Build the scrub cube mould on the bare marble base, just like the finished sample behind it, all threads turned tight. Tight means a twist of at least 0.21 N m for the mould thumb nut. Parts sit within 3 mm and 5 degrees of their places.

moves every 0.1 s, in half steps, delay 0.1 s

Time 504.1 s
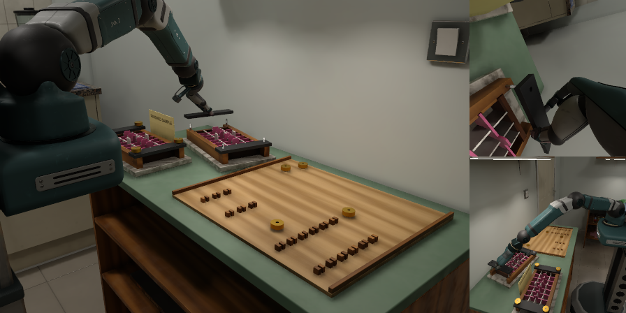C520 R473586602555580526456501590024t515516624i516566626m507545562e442502487

hold
R498500500
hold
R500500500
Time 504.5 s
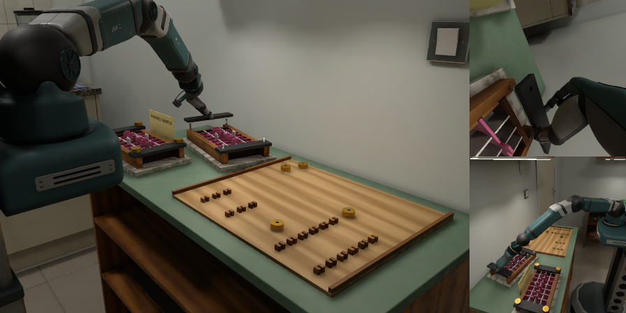C520 R473588602555579527456500590024t515516624i516566626m507545562e442502488

R500504500
R500508498
R498510498500498498500
R498510498
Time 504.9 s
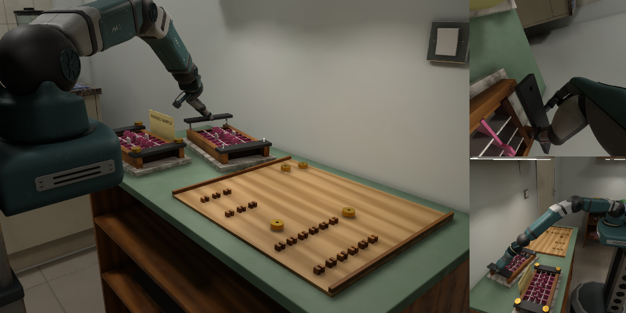C520 R473589602555579527456500590024t515516624i516566626m507545562e442503488

R498512498
R500508500t503517497i502483495
hold
R498500500
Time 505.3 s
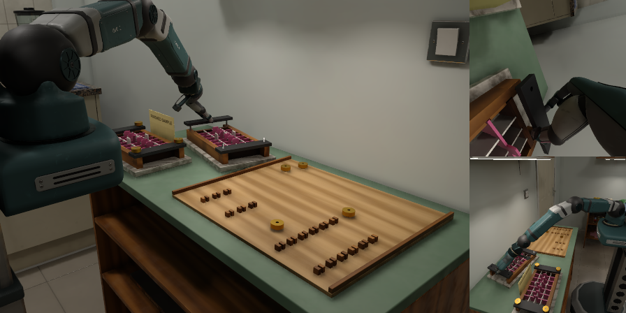C520 R472591602555579527455500589024t516516624i516566626m507545562e442504488

hold
hold
R498502500
R498506498
R498510498
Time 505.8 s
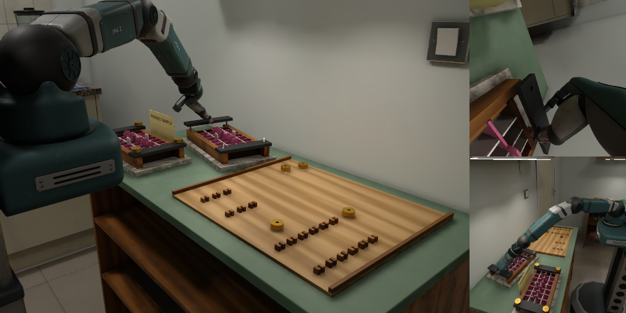C520 R472591602555579527455500589024t516516624i516566626m507545562e442505488

R500512498
R500512498
R498512498
R498512498
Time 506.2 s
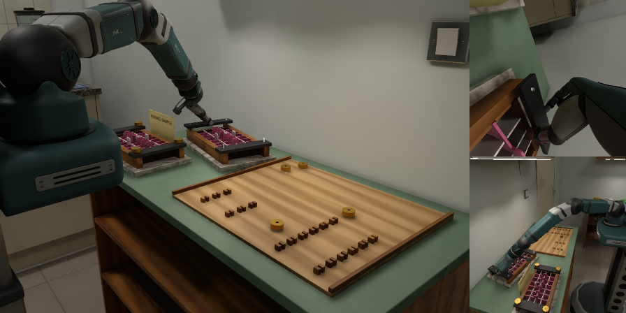C520 R472593602555579528455500589024t516516624i515566626m507545562e442506488

R500498500
hold
hold
hold
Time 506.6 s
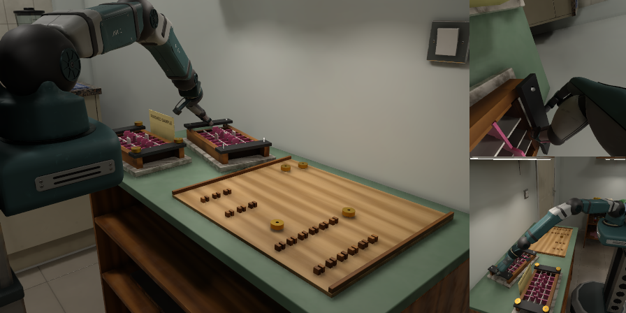C520 R472593602555579527455500589024t516516624i516566626m507545562e442506488

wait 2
R500498498
R500498496
R500500496
R500500494
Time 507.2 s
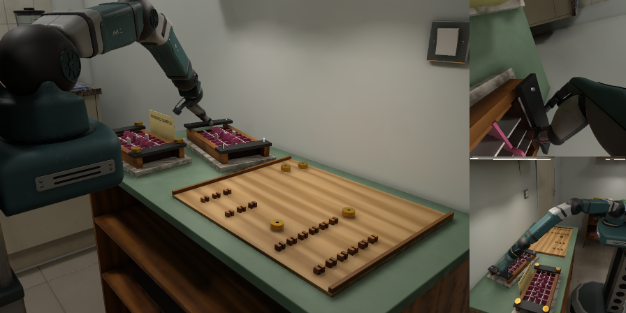C520 R472593602555579527455500589024t516516624i516566626m507545562e442506488

R500500496
R500500498
R500500500
R498500502
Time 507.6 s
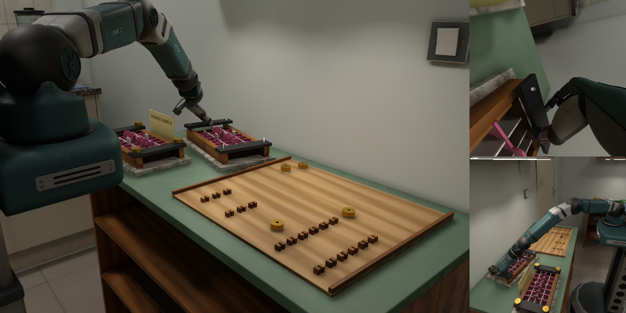C520 R472593602555579528455500589024t516517624i516566626m507545562e442506488

hold
R498500502
R500500502
hold
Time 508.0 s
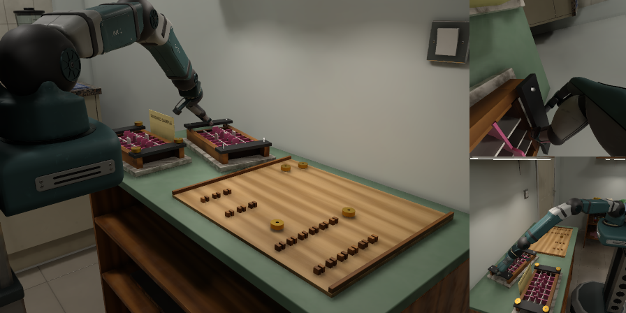C520 R472593602555579527455500589024t516516624i516566626m507545562e442507488

R502500498
R502500496
R502500496
R502500496
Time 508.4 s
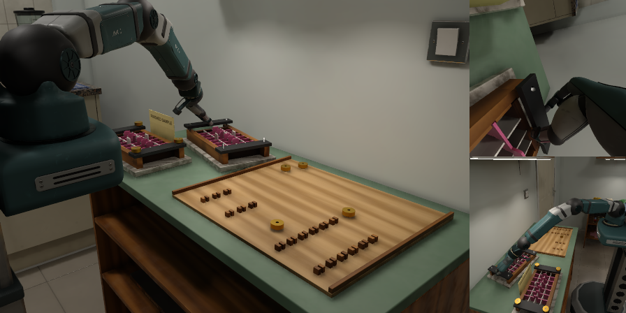C520 R472593602555579527455500589024t516516624i516566626m507545562e442506488

R502500496
R500500494
hold
R498500496
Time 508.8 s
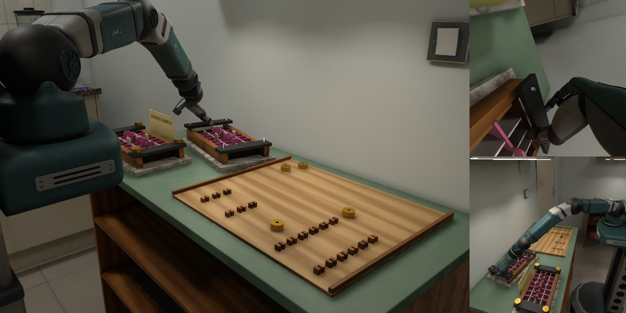C520 R472593602555579528455500589024t516517624i516566626m507545562e442506488

R498500498
R498500500
R498500500
R498500502
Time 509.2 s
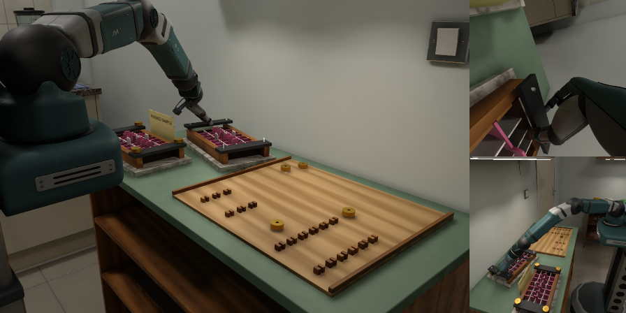C520 R472593602555579527455500589024t515517624i516566626m507545562e442506488

hold
hold
R500500498
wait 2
R500500498502500498500
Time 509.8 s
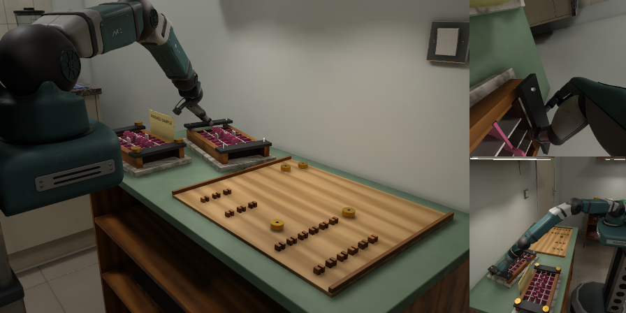C520 R472593602555579527455500589024t516517624i516566626m507545562e442506488

R500500498502498496500
R502500498
hold
hold
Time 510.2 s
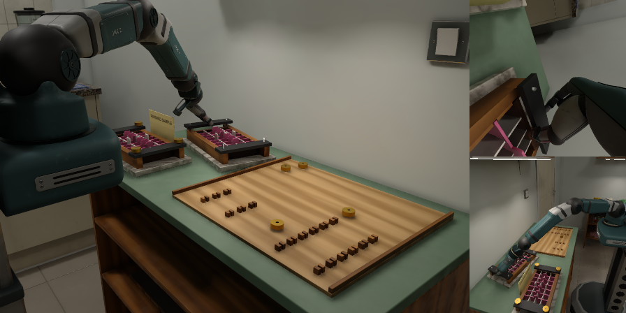C520 R472593602556578529454500589024t516517624i516566626m507545562e442506488

R500502500
R498502498
hold
hold
R500502496
R502502498
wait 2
R500502498
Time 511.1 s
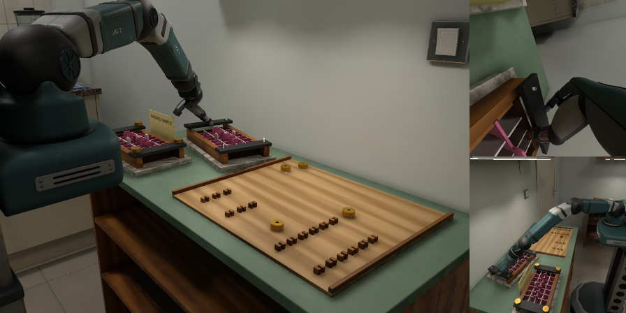C520 R472593602556577529454500589024t516517624i515566626m507545562e442506488

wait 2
R500504498
R500508498
R500512498
R500516498
R500516498
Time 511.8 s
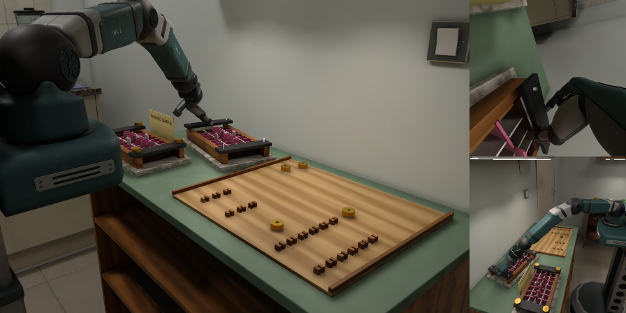C520 R472594602556577529454500589023t515517624i515566626m507545562e442506488

R500500500
hold
R500502500500500500500
hold
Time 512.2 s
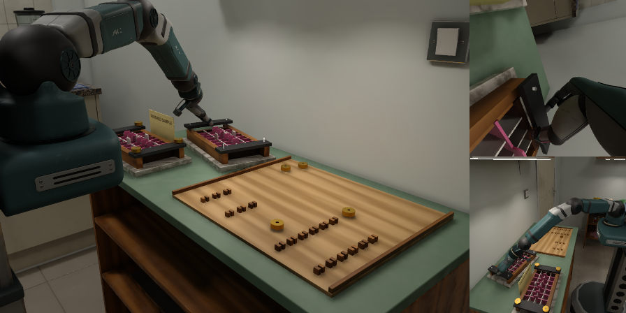C520 R472593602556577529454500589024t516517624i515566626m507545562e442506488

hold
hold
R500500498
hold
R500498498
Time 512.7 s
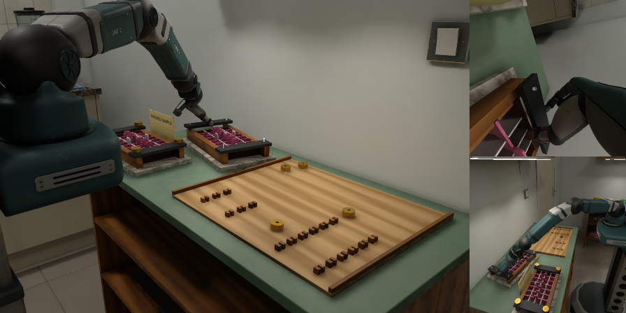C520 R472593602556577529454500589024t516517624i515566626m507545562e442505488

R500496498
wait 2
R500496500498502502500
R502494502498504504500
hold
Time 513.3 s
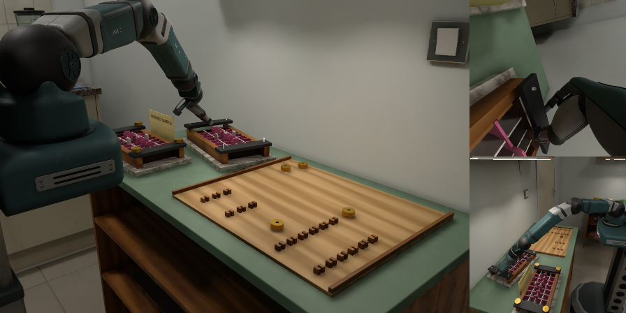C520 R472593602555579528455500589024t516517624i516566626m507545562e442506488

R502496500500502502500
hold
R500498498500500500500
hold
hold
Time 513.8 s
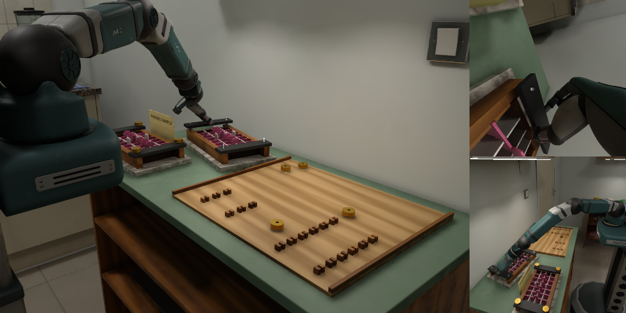C520 R472593602555579527456500590024t516517624i516566626m507545562e442506488

R500498498500498498500
R500498498502498496500
hold
hold
R502498498500498498500
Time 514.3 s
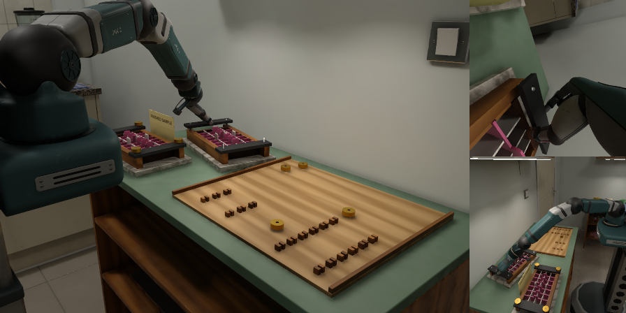C520 R472593602556578529455500589024t516517624i516566626m507545562e442505488

R502500498502498496500
hold
hold
hold
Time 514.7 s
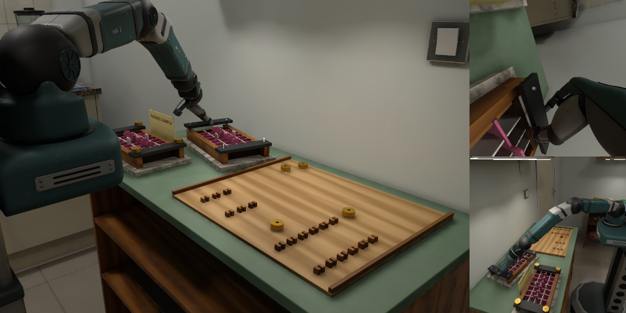C520 R473593602557577530454500589024t517517624i516566626m507545562e442505488

hold
hold
R502498498
hold
hold
Rt500516497i502483494
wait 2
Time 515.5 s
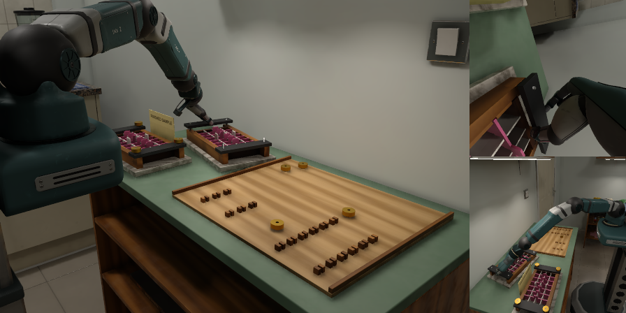C520 R473593602557577530454500589024t517517624i515566626m507545562e442505488

R500500498
R500502498
R500504498
R502506498
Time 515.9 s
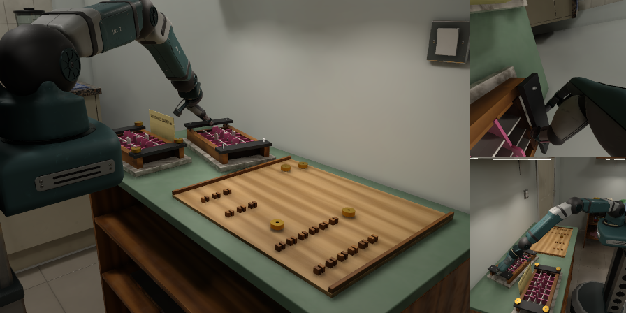C520 R473593602557577530454500589024t516517624i515566626m507545562e442505488

R502508498
R502510498
R500514498
R500516500498500500500
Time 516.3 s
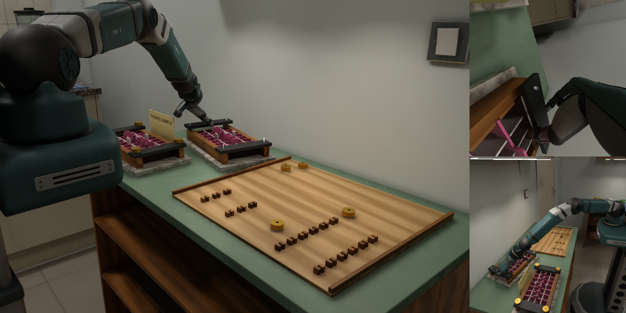C520 R473594602557576530454499589023t515517624i515566626m507545562e442506488

R502500500500500500500
hold
hold
R500502498498500500500
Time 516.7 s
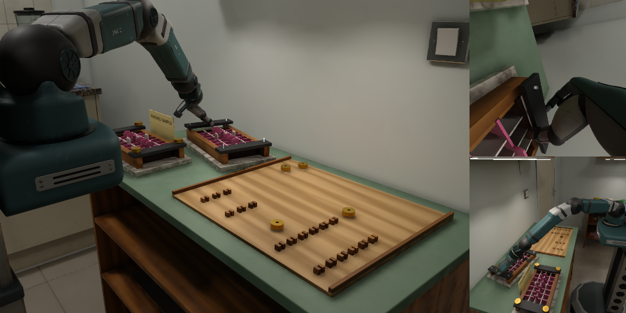C520 R473594602557576530454499589024t516517624i515566626m507545562e442506488

hold
hold
hold
R498498500
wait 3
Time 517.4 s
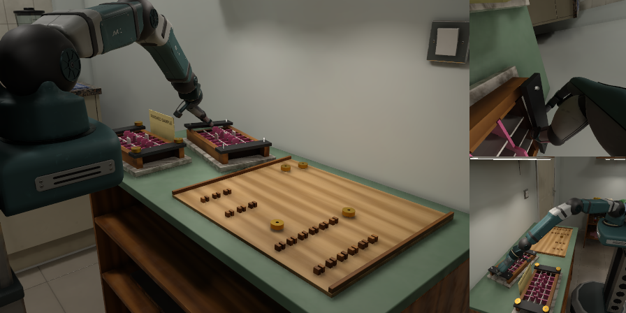C520 R473594602557577530454500589024t516517624i515566626m507545562e442506488

R500500500
hold
hold
hold
hold
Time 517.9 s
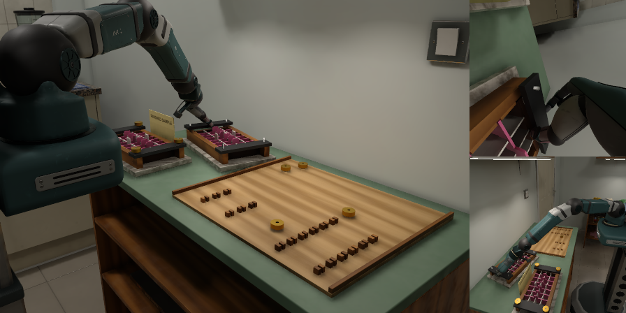C520 R473594602557577530454500589024t516517624i515566626m507545562e442506488

hold
hold
R498498500t500516498i503482495
hold
